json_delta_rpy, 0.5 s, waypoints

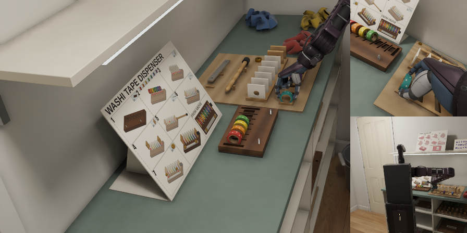R 377 -278 36, 9 30 -95, 95 -31 0, 23, tips 13 15 104, 13 64 106, 5 37 58, -8 34 52, -17 33 47. Base. Camera 488 992 785, 18 -83 -53, -98 -12 -14

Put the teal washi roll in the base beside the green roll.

{"arm": {"position": {"x": 3.7, "y": 3.1, "z": 23.7}, "grip": 0.10, "thumb": {"thumb_x": 1.0, "thumb_y": 15.7, "thumb_z": -2.9}, "index": {"index_x": 1.0, "index_y": -16.9, "index_z": -4.1}, "middle": {"middle_x": 0.0, "middle_y": 0.0, "middle_z": -4.0}, "ring": {"ring_x": 0.1, "ring_y": -0.1, "ring_z": -3.3}, "little": {"little_x": -0.1, "little_y": 0.0, "little_z": -2.2}}}
